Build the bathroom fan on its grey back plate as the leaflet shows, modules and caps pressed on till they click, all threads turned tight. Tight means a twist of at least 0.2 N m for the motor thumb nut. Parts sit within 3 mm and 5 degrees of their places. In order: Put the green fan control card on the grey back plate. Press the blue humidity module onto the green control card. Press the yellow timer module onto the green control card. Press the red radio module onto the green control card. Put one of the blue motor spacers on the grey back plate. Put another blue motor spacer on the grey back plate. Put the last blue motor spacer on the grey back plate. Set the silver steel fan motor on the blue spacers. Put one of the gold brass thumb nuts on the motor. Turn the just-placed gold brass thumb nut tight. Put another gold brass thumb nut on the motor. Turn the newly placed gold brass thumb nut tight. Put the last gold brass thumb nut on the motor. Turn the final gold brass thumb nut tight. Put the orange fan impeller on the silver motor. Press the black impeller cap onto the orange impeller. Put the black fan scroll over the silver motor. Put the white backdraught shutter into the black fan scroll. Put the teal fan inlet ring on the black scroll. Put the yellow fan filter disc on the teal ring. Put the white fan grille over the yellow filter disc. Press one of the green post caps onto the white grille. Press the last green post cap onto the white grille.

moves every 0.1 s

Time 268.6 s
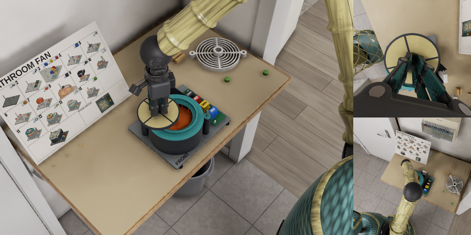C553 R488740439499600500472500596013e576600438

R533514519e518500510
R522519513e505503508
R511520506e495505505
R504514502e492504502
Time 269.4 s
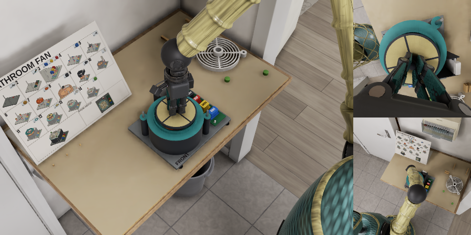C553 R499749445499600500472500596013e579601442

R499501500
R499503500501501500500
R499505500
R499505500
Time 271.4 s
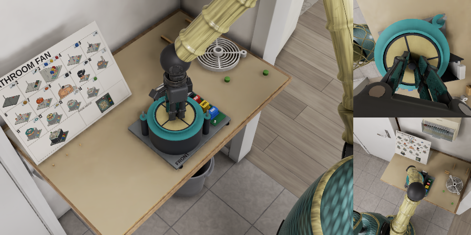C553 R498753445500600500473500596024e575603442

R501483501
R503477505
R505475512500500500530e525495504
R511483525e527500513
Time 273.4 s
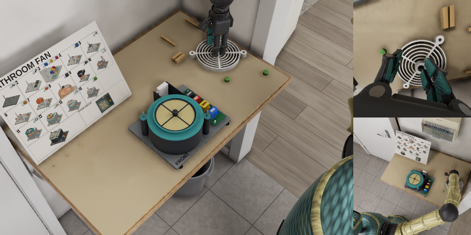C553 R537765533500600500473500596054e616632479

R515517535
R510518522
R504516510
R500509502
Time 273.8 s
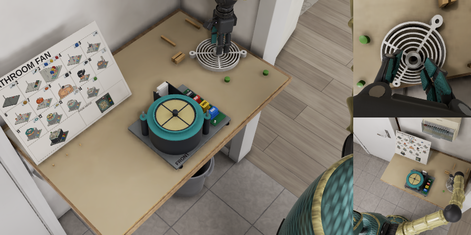C553 R541773542500600499473500596054e618641485

hold
hold
R499498498500499500500
R500500499
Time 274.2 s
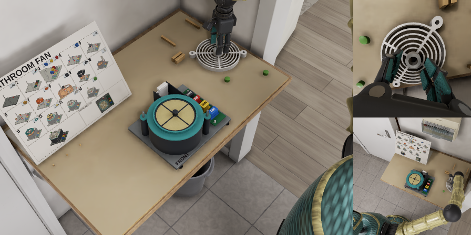C553 R540772541500600500472500596054e617640485

hold
hold
hold
hold
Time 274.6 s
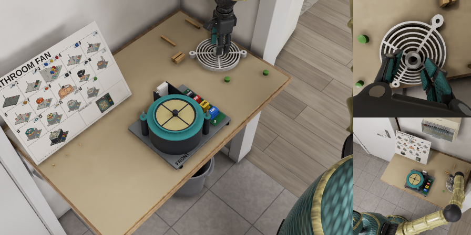C553 R541773542499600500472500596054e618641485

hold
hold
R500499499
hold
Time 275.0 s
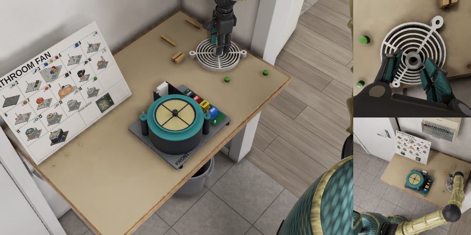C553 R541773541500600500472500596054e618641485

hold
R499505500
R497510500
R497513500
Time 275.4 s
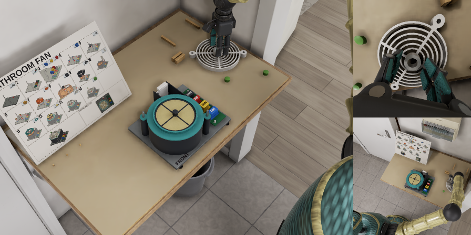C553 R540776542500600500472500596054e616643486

R499512500
R501507500
hold
hold
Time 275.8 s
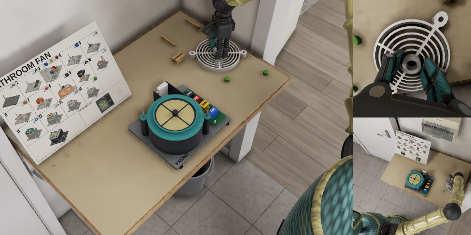C553 R540779542500600500472500596054e615644487

R499499499500500500460
R500500499500500500460
R500500499500500500460
R500499499500500500490
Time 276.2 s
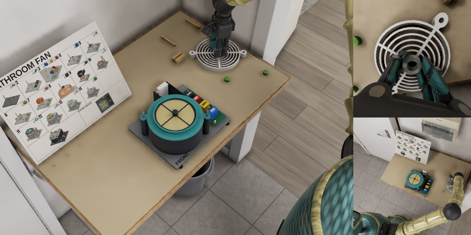C553 R540779542499600499472500596037e615644487

R500495499500500500490
R500487499500500500490
R497476493
R494467484e506480488
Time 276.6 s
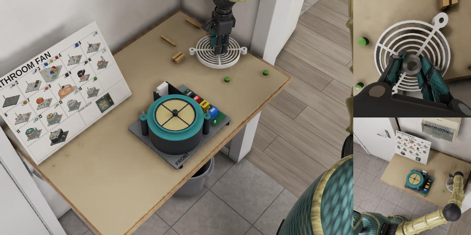C553 R539772540499600499472500596037e616641485

R489466473e503475485
R484470462e498473483
R480474455e493472482
R479477452e491474481
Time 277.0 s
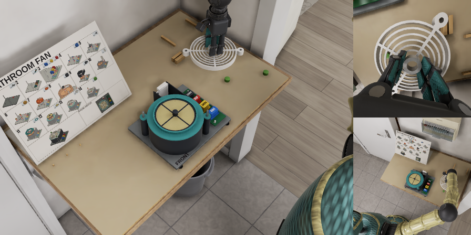C553 R532759524499600500472500596037e616629477

R480477453e491476481
R481478454e492477481
R480478454e491477481
R479478453500500500500e490477480
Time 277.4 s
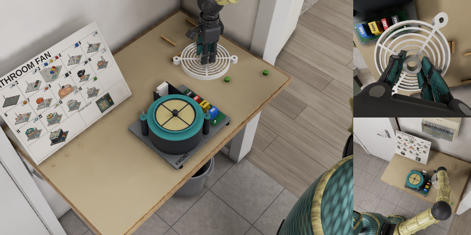C553 R523750503499600500472500596037e611618468

R479478452e490478479
R480478452
R480480453
R479484452
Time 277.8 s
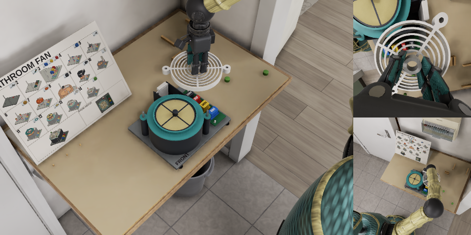C553 R514741482500600501472499596037e605608458

R478487450e484485480
R478489450e483487481
R479492450e480488479
R478494450e478489479
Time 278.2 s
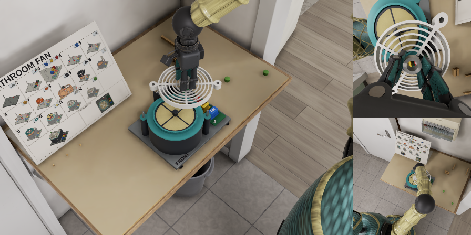C553 R505737460500600501472499596037e596601448

R480498454
R483503462
R488510473
R493515486
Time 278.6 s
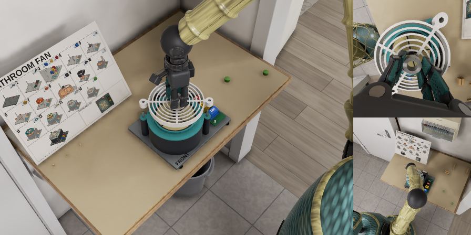C553 R499739446500600501472499596037e586598440

R497513495
R499506499
hold
hold
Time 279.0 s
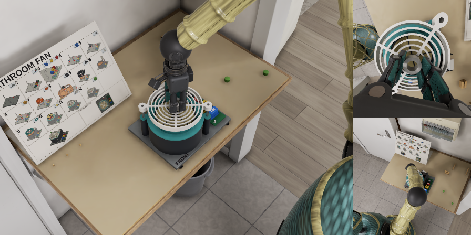C553 R498742445499600500472500596037e583599440

R500500500
hold
R500502500
R500504499
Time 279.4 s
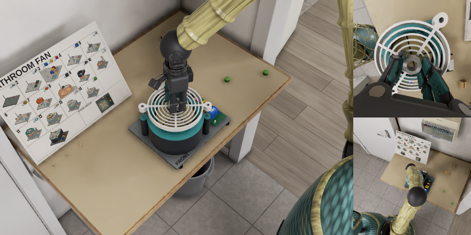C553 R498743445499600500472500596037e583599440

R500505499
R500505499
R500505499
R500505499
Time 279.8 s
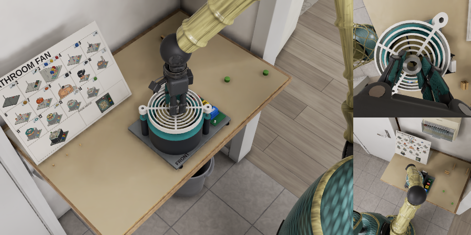C553 R498745445500600500472500596037e581600441

R500504500
R500504500
R500504500
R500505499
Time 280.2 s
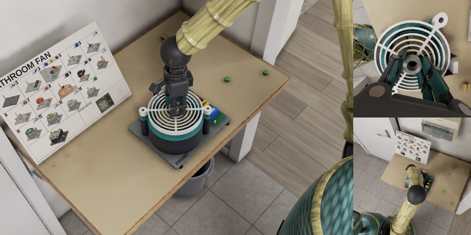C553 R498748445500600500472500596037e580600441

R500505499
R500504500
R500504500
R500505499
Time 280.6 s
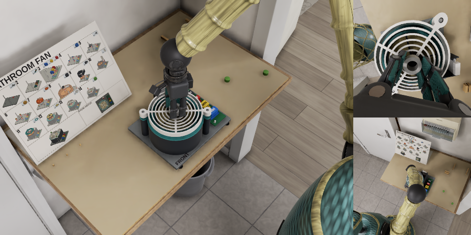C553 R498750445499600500472500596037e578601441

R500505499
R500504500
R500504500
hold
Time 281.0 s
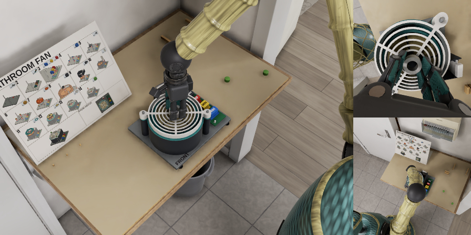C553 R498752445499600500472500596037e576602441

hold
hold
R499500500500500500511
hold
R500499499
